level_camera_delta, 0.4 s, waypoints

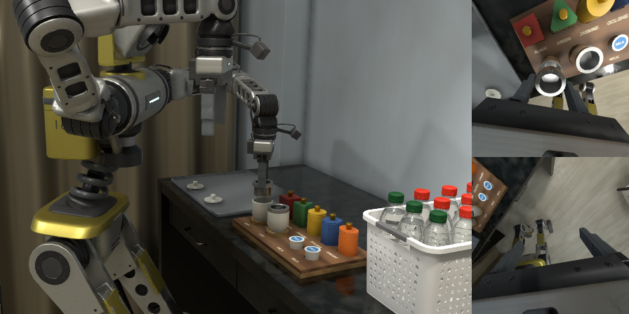R -35 184 1010, 0 100 0, -15 0 -99, 110. L 84 433 1499, 0 100 0, -14 0 -99, 57. Base. Camera 576, 1 24 97, 100 -2 0

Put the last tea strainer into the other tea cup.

R500500500 L500506500500500500495 B500500500
